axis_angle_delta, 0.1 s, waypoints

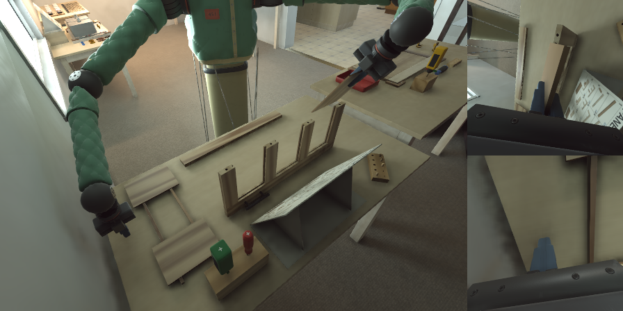R 927 -428 44, 0 0 -100, -53 85 0, 0. L 677 390 400, -41 -29 -86, 77 41 -50, 5. Base. Camera 1365 -35 782, -72 2 -69, 9 99 -7

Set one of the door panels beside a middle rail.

right position: 0.0 0.0 -0.1; rotation: 0.54 0.29 0.79 0.1; gripper: 0.0
left position: 0.0 0.0 -1.2; rotation: 0.53 -0.54 -0.65 0.1; gripper: 0.0
base: 0.0 0.0 0.0
